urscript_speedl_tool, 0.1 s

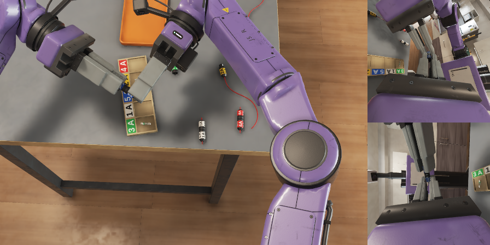R -78 617 294, -56 15 -82, -16 95 28, 11. L -116 607 308, 82 29 -50, -18 -70 -70, 11. Camera 769, 0 93 36, 100 0 0

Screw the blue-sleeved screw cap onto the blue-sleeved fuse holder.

speedl(in_tool([0.000, 0.000, 0.000, 0.00, 0.00, 0.00]), a=5) # right
rq_move(255) # right
speedl(in_tool([0.000, 0.000, 0.000, 0.00, 0.00, 0.00]), a=5) # left
rq_move(255) # left
